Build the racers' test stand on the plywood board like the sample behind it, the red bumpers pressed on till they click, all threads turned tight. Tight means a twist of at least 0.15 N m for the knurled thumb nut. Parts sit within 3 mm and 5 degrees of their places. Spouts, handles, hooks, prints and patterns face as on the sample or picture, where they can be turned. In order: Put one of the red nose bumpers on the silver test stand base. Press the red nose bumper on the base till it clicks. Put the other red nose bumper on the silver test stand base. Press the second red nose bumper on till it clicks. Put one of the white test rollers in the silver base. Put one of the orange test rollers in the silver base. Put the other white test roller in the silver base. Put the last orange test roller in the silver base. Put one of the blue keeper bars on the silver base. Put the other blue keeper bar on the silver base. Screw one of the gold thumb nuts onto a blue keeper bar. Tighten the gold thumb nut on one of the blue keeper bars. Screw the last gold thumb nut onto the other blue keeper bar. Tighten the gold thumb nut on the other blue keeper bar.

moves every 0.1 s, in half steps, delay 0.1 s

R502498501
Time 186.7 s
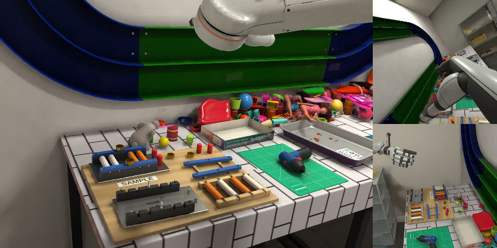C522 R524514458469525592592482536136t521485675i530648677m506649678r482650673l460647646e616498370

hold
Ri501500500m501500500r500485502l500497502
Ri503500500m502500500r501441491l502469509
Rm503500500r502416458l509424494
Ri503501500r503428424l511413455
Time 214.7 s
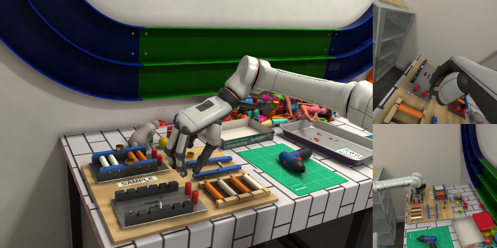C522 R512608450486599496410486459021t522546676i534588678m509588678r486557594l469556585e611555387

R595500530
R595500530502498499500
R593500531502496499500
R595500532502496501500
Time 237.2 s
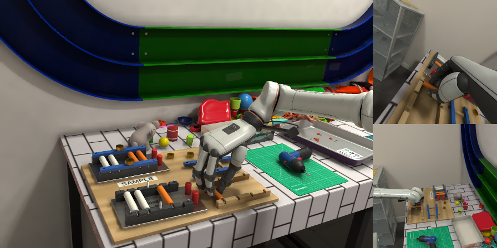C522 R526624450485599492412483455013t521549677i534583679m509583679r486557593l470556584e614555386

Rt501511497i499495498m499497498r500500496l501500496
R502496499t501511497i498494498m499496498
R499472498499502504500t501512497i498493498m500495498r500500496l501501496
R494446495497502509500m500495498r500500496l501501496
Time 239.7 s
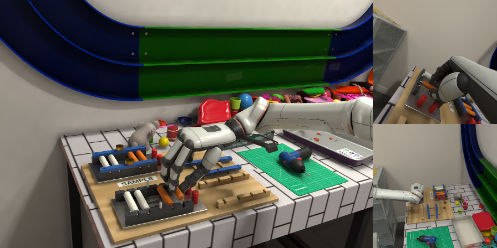C522 R501618439455587479420450467011t521550677i534582679m509583678r486561579l469559572e612555386

R502514499
hold
hold
R502498499
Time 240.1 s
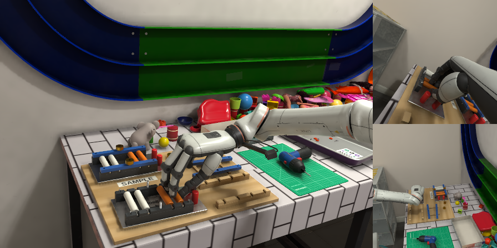C522 R501621440455587479420450467011t521550677i534582679m509583678r486561579l469559572e611555387

Rt501509497i499496498m500496498
Rt500503499i500498499m500499499
R502500499t500499500i500501500m500501500
Rt500499500i500501500m500501500
R502498499t500498500i500502500m500502500
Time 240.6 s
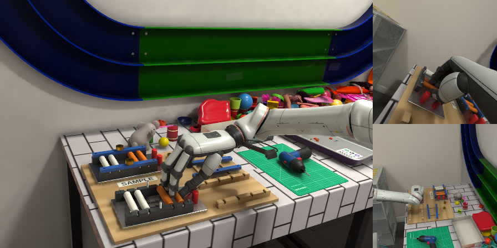C522 R501621440455587479420450467013t521549677i534582678m509584678r486561579l469559572e611555387

R502496499t500498500i500503500m500503500
R502492499t500495500i500505500m500504500
R502472499i500505500m500502500
R503450503499504498500t501495500i500503500
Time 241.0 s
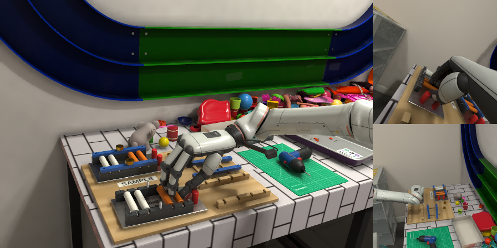C522 R501620440455587479420450467020t520546677i534586678m509588678r486561579l469559572e612555386

R509446508498516494500t501499500m500499500r500498503l501498503
R514456512497528490500t501501500i500499500r500499505l500498504
R519468521497534490500t500503500r500496507l501497508
R523476529497536490500r500498508l500499506
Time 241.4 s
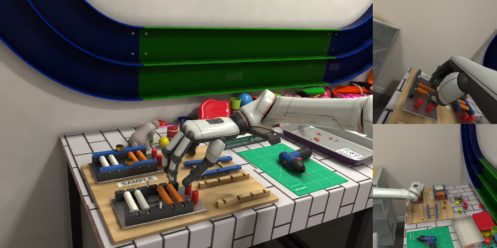C522 R503610442457589484414454479022t521544677i534588678m509587678r486559583l469557575e616553379

R526486532497534489500r500500506l501499503
R528492531498536488500r500501505l500500502
R526498532498536488500r500500503l501500502
R526498532498536488500r499500503
